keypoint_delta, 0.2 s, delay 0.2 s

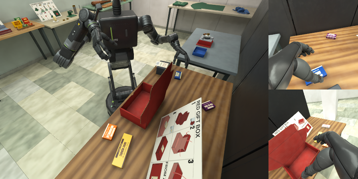R -122 329 628, 74 66 -12, -20 5 -98, 96, tips 15 -12 123, 21 106 124, 4 106 125, -13 107 122, -28 104 102. L 368 583 874, -16 82 -55, -87 14 47, 80, tips 15 -2 126, 21 -95 126, 4 -98 125, -12 -100 122, -28 -99 104. Base. Camera 712, -1 71 70, 100 1 0

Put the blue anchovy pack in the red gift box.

R500500499 L508539484509522548534533553t500507498i500495498m500499500r500500500l500499500 B500500500
